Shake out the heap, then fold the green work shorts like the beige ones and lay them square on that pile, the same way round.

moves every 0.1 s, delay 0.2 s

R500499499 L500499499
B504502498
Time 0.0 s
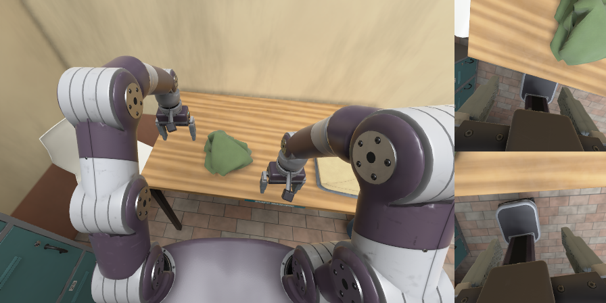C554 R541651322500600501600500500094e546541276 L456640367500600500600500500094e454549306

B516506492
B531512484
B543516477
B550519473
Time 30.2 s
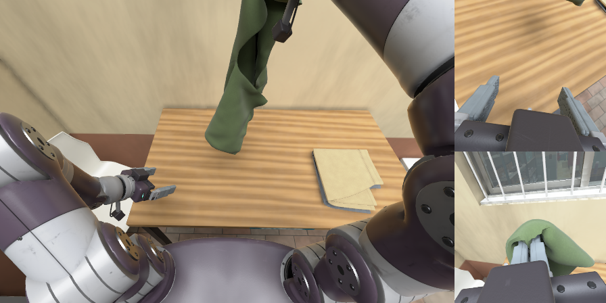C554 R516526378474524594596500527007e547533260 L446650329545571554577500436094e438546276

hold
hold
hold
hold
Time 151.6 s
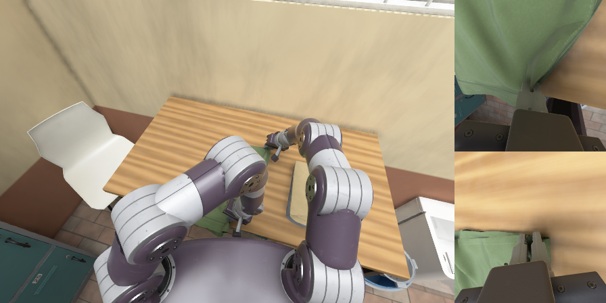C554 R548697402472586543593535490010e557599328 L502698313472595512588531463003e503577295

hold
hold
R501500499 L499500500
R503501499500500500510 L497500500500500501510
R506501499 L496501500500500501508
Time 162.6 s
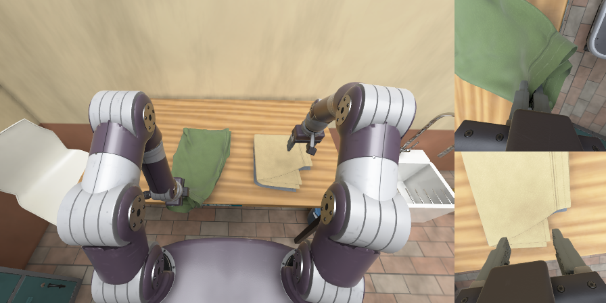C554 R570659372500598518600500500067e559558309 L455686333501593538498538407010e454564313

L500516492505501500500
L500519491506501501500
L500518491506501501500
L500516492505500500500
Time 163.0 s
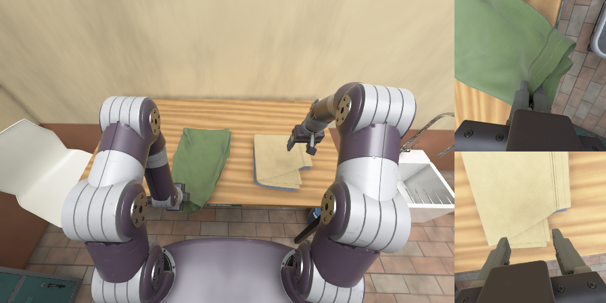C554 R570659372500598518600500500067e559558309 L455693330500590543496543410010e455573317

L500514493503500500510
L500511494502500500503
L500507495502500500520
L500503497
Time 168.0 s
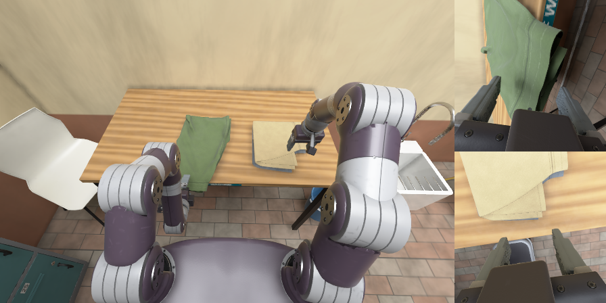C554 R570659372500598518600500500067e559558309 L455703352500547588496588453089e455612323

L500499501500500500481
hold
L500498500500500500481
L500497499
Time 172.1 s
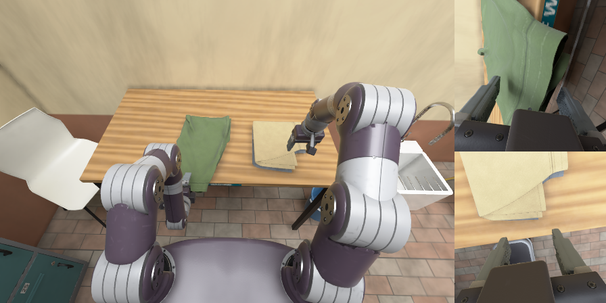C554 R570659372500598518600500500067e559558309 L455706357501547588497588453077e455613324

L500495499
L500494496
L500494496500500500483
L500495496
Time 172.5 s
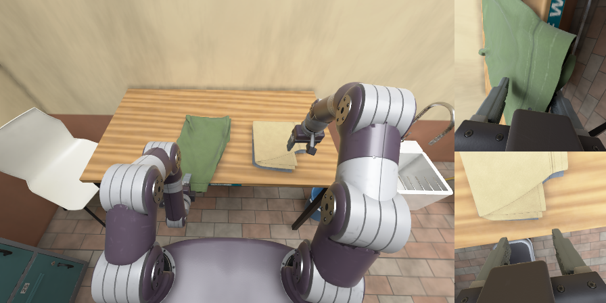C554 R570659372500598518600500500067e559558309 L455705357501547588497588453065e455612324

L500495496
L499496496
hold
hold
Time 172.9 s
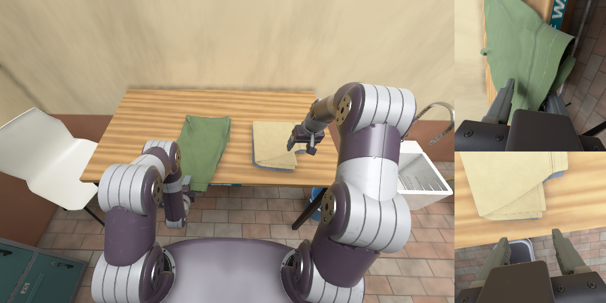C554 R570659372500598518600500500067e559558309 L455703356501547588496588453048e455610324

hold
L500499498500500500488
L500498497500500501464
L500497496
L500497495501500500497
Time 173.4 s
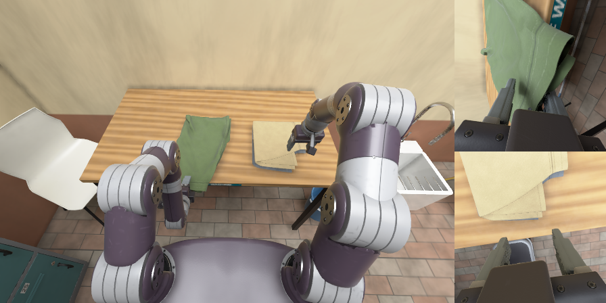C554 R570659372500598518600500500067e559558309 L455703355500547588496588453013e455610324

L500498496
hold
hold
L500499498500500500495
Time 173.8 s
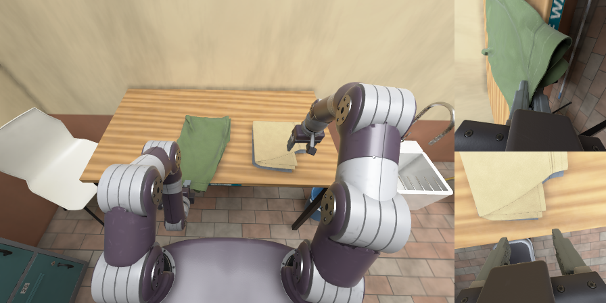C554 R570659372500598518600500500067e559558309 L455702354500546589496589454010e455610323

L500499498500500500495
hold
hold
hold
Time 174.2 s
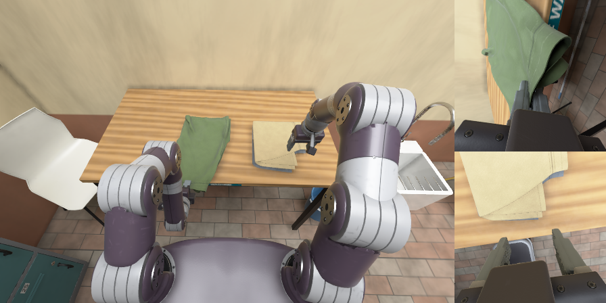C554 R570659372500598518600500500067e559558309 L455702354500546589496588454009e456610323

hold
L499495499498500500500
L499491499495500500500
L499485499492500499500
L499481500490501499500
L500479503487501499500
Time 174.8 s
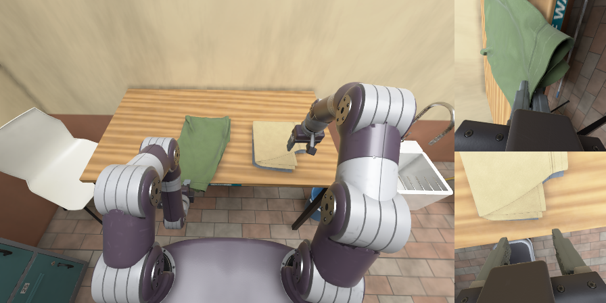C554 R570659371500598518600500500067e559558309 L455699354501552585496585448009e455603323

L500479505485500499500
L500478507483499499500
L499478507482499500500
L499477508481500500500
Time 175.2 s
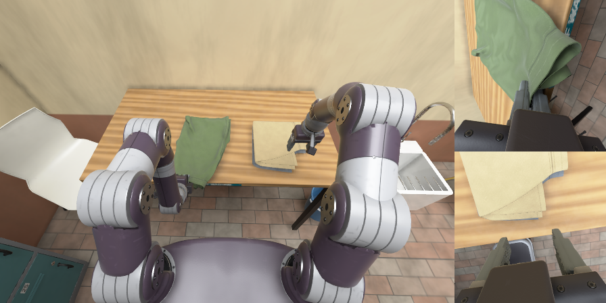C554 R570659372500598518600500500067e559558309 L455690356501570571498571430009e454583320

L500477508481500500500
L500477510482499500500
L500478513482499500500
L500478516481500500500
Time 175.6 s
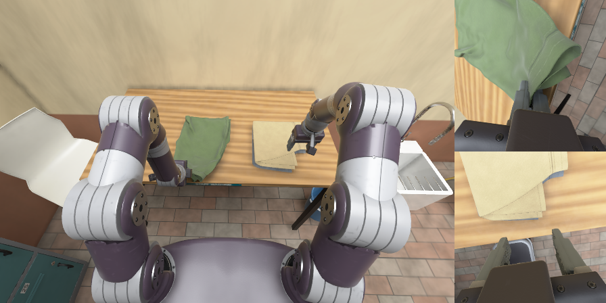C554 R570659372500598518600500500067e559558309 L455682359501585553498553415009e454565314

L499478516481500501500
L499478516482500501500
L500479515483500500500
L500482512486500500500
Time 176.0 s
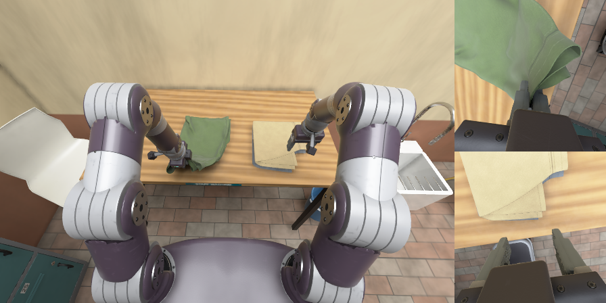C554 R570659372500598518600500500067e559558309 L455673366500596529498529404009e454559313

L499487507490500500500
L500493503494500500500
L500497500
hold
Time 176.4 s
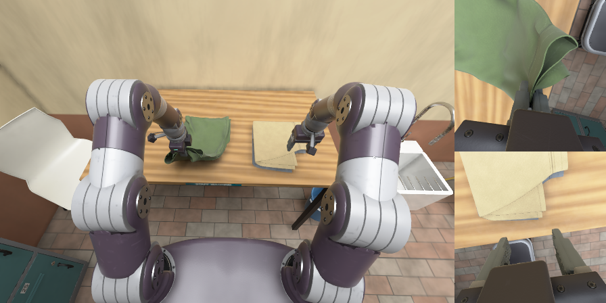C554 R570659371500598518600500500067e559558309 L455668370501599514498514401009e453560315

hold
hold
hold
L500499498
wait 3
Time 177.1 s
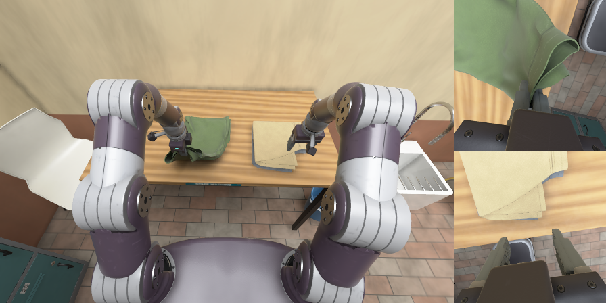C554 R570659371500598518600500500067e559558309 L455668370501599514498514401009e454560315

hold
B503500500
B511500500
B521500500
B531500500
B539500500
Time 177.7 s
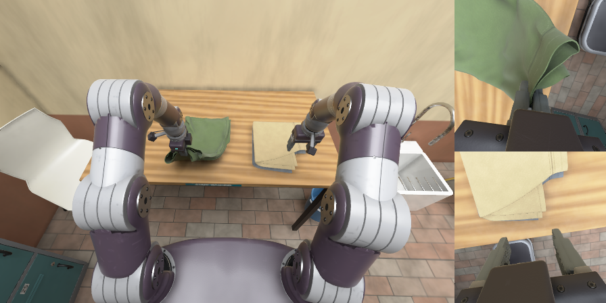C553 R570658372500598518600500500067e559558311 L455667371501599514498514401009e454560317

B547500500
B553499500
B558499500
B562500500
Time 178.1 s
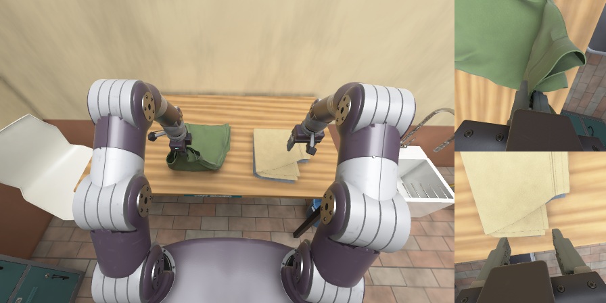C554 R570659372500598518600500500067e559558310 L455668370501599514498514401009e454560316

B564500500
L499500499 B565500500
B565500500
B562500500
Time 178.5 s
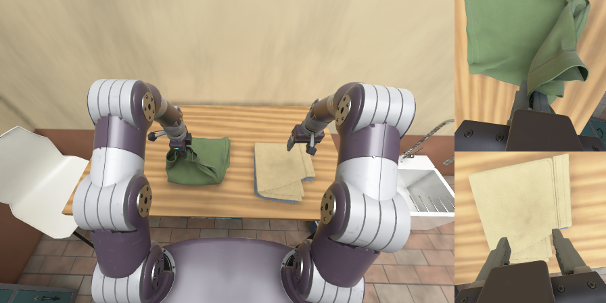C554 R570659372500598518600500500067e559558313 L455668370501599513498513401009e454560319

B558499500
B552499500
B547500500
B539500500
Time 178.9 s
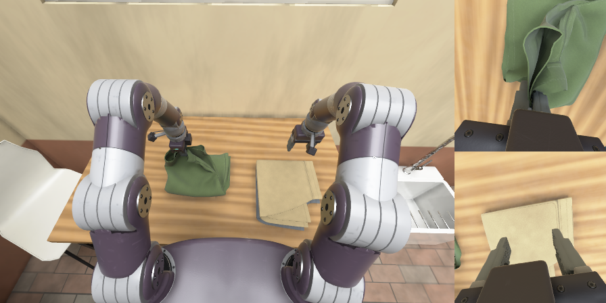C554 R570659371500598517600500500067e559558311 L455668369501599513498513401009e454560317

B531500500
B521500500
B512500500
hold
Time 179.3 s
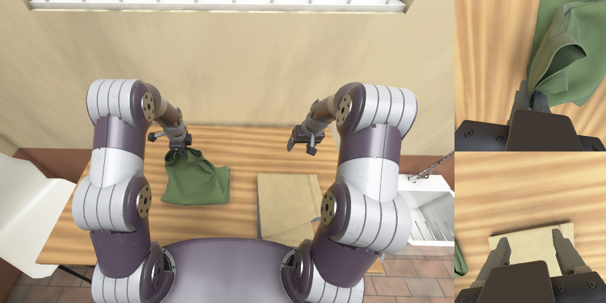C554 R570659371500598517600500500067e559558308 L455668369501599513498513401009e454559314

hold
hold
hold
hold
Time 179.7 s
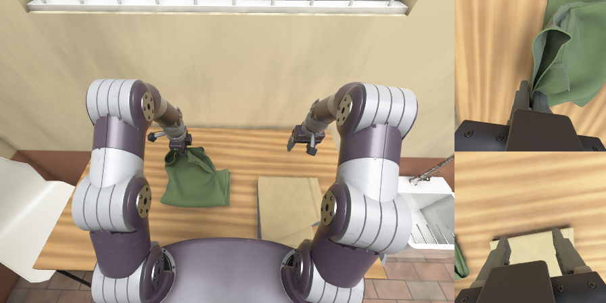C554 R570659371500598518600500500067e559558309 L455668370501599514498514401009e453560315

hold
hold
hold
hold
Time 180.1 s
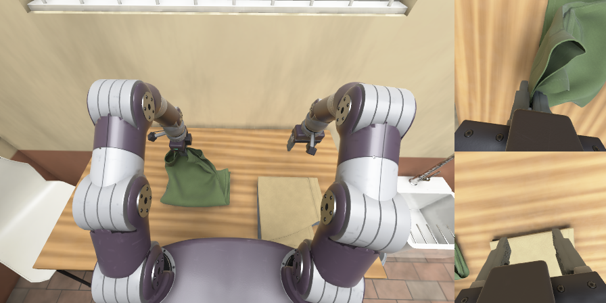C554 R570659371500598518600500500067e559558309 L455668370501599513498513401009e454560315

hold
hold
hold
hold
hold
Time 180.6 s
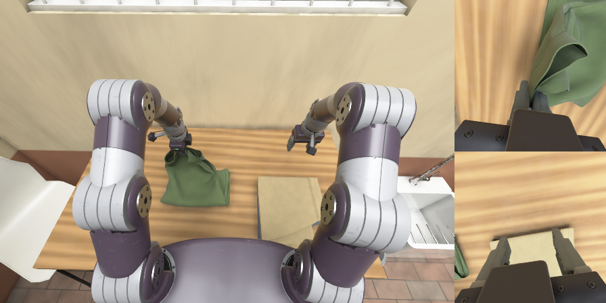C554 R570659371500598518600500500067e559558309 L455668370501599513498513401009e454560315

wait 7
L500504502499500500500
L500510506498499500500
L500518511497499500500
L500523515496499500500
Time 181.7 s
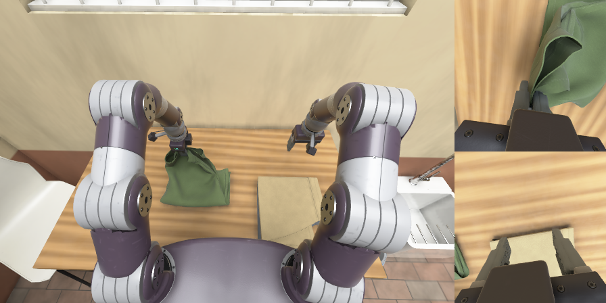C554 R570659372500598518600500500067e559558309 L455670371500599512498512401009e454562318

L500525516496499500500
L500525515497499500500
L500523512497499500500
L500521509498499500500
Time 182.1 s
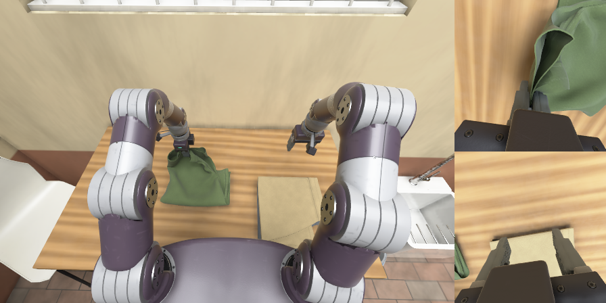C554 R570659371500598518600500500067e559558309 L455681378500600505500505400009e454574326

L500520508498499500500
L500520508498499500500
L499520508498499500500
L499519508498499500500
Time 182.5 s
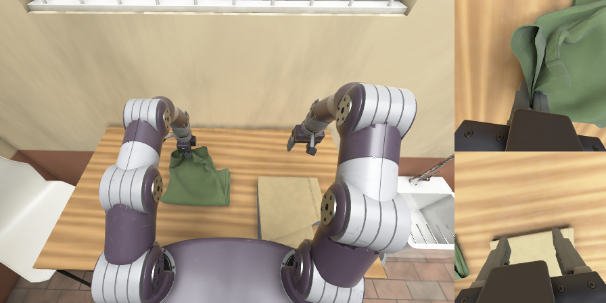C554 R570659371500598518600500500067e559558309 L456690382500600501501501400009e454584331

L500516506
L500511503499500500500
L500505501
hold
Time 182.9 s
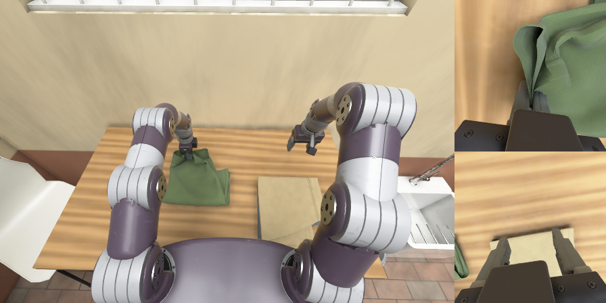C554 R570659371500598518600500500067e559558309 L455697385500600498502498400009e454593334

hold
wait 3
L500498500
hold
L500499500
